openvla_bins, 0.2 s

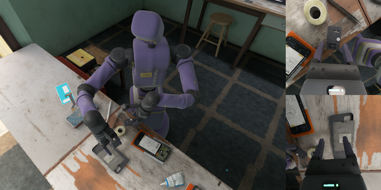R -122 224 716, 36 77 53, -62 62 -47, 49. L -39 120 833, -46 58 67, -9 -78 61, 49. Camera 759, 0 -62 -79

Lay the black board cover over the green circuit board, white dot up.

128 128 128 128 128 128 185 128 130 131 127 128 129 184
